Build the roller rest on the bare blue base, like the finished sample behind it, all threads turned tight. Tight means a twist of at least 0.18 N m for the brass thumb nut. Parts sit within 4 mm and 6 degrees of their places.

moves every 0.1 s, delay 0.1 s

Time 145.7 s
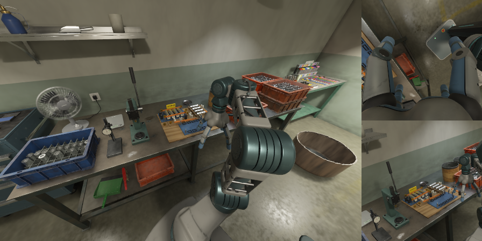C537 R539609360500600500426500433160t500407658i593500658m500593658r407500658e541553292 E457537

hold
B500500498
B500500493
B500500486
B500500478
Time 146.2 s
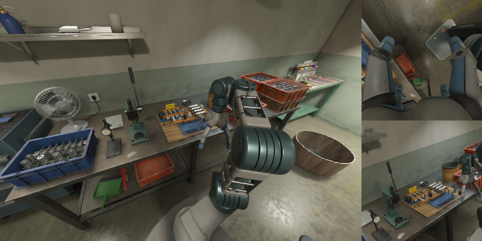C537 R539609360500600500426500433160t500407658i593500658m500593658r407500658e540553293 E457537

B500500471
B500500465
R501500500 B500500459
B500500453
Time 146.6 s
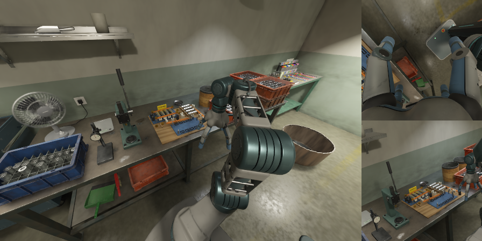C537 R539609360500600500426500433160t500407658i593500658m500593658r407500658e541553292 E457537

B500500448
B500500443
B500500438
B500500433
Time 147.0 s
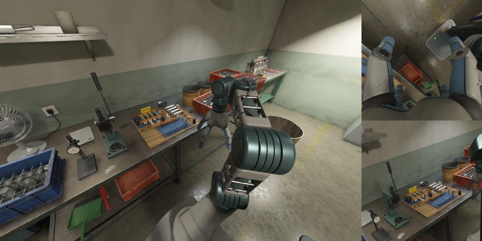C537 R539609360500600500426500433160t500407658i593500658m500593658r407500658e541553292 E457537

B500500429
B500500426
B500500423
B500500420
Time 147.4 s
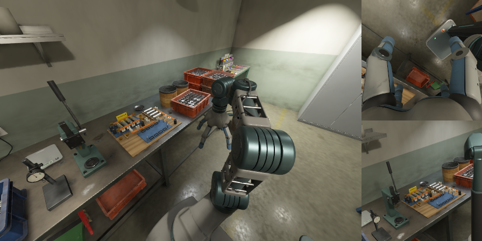C537 R539609360500600500426500433160t500407658i593500658m500593658r407500658e541553292 E457537

B500500418
B500500417
B500500416
B500500416
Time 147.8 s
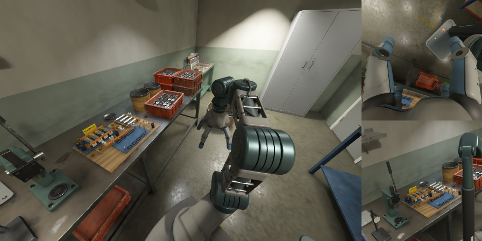C537 R539609360500600500426500433160t500407658i593500658m500593658r407500658e540553293 E457537

B500500416
B500500417
B500500419
B500500422
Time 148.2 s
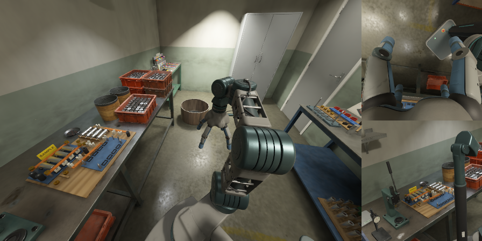C537 R539609360500600500426500433160t500407658i593500658m500593658r407500658e540553293 E457537

B500500424
B500500427
B500500432
B500500437
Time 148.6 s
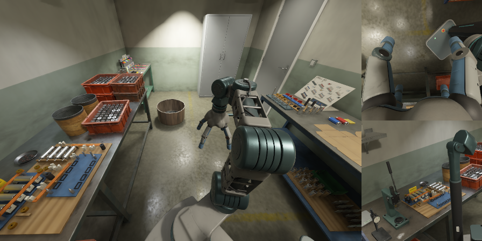C537 R539609360500600500426500433160t500407658i593500658m500593658r407500658e540553293 E457537

B500500441
B500500445
B500500451
B500500458
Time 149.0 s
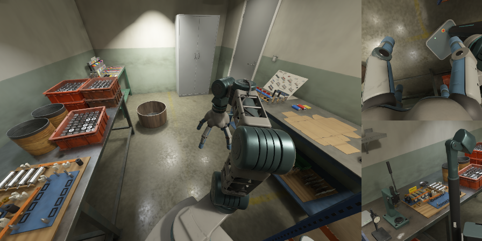C537 R539609360500600500426500433160t500407658i593500658m500593658r407500658e541553292 E457537

B500500464
B500500470
B500500477
B500500484
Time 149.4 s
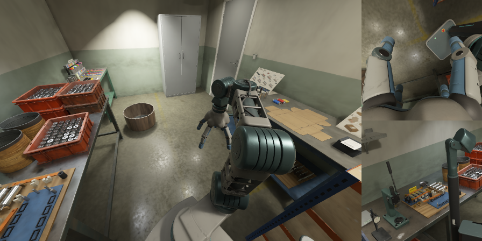C537 R539609360500600500426500433160t500407658i593500658m500593658r407500658e540553293 E457537

R499500500 B500500491
B501500496
B506500500
B514500500
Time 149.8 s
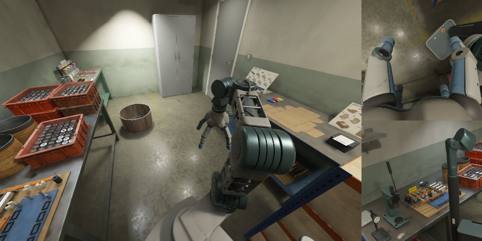C537 R539609360500600500426500433160t500407658i593500658m500593658r407500658e540553293 E457537

B523500501
B532500500
B540500500
B547500500
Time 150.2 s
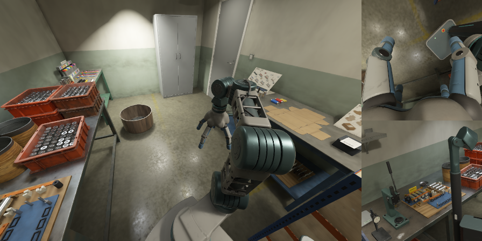C537 R539609360500600500426500433160t500407658i593500658m500593658r407500658e542553291 E457537

B553500500
B558500500
B562500499
B566500499
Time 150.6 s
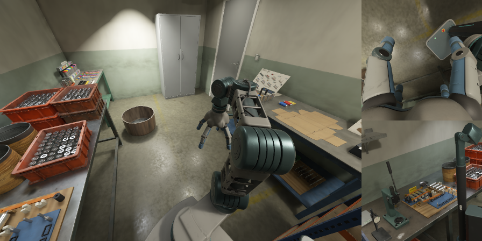C537 R539609360500600500426500433160t500407658i593500658m500593658r407500658e543553290 E457537

B568500499
B569500500
B569500500
B567500500
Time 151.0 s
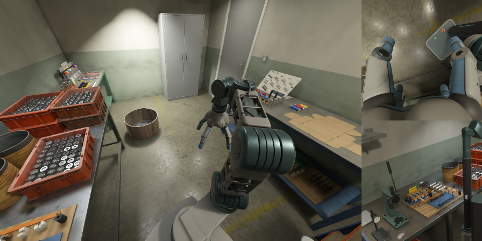C537 R539609360500600500426500433160t500407658i593500658m500593658r407500658e540553293 E457537

B565500499
B561500499
B556500500
B550500500
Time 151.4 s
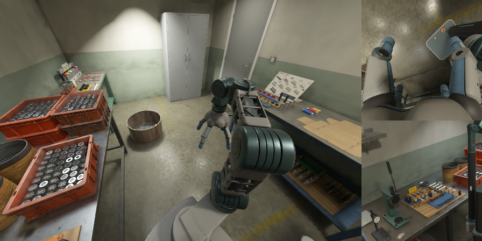C537 R539610360500600500426500433160t500407658i593500658m500593658r407500658e541553292 E457537

B544500500
B536500500
B528500500
B520500500
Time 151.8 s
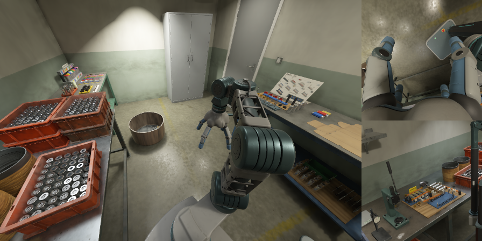C537 R539610360500600500426500433160t500407658i593500658m500593658r407500658e542553291 E457537

B511500500
B503500501
B500500507
B502500515
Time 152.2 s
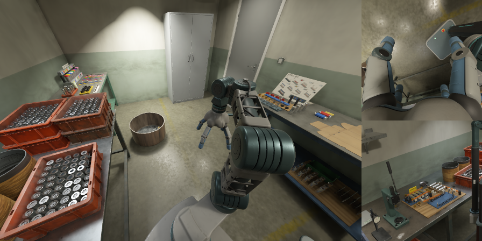C537 R539609360500600500426500433160t500407658i593500658m500593658r407500658e540553293 E457537

B504500525
R498500501 B505500534
B506500542
B507500548
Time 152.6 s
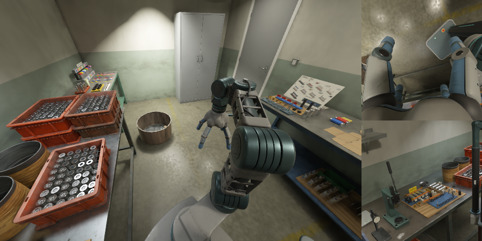C537 R539609360500600500426500433160t500407658i593500658m500593658r407500658e541553292 E457537

B508500554
B509501561
B509501567
R499500500 B510501571
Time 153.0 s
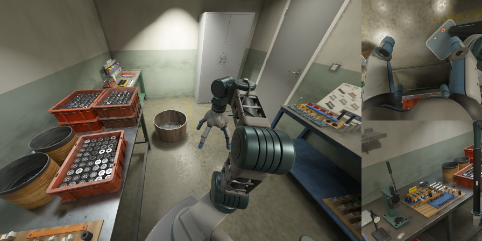C537 R539609360500600500426500433160t500407658i593500658m500593658r407500658e540553292 E457537

B511501574
B512501577
B512501580
B512501581
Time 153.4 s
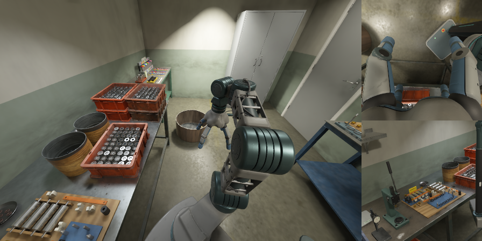C537 R539610360500600500426500433160t500407658i593500658m500593658r407500658e540553292 E457537

B512501582
B512501581
B512501579
B511501576
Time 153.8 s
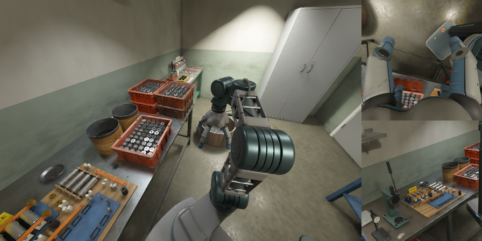C537 R539609360500600500426500433160t500407658i593500658m500593658r407500658e540553292 E457537

B511501573
B510501569
B509501564
B508501558
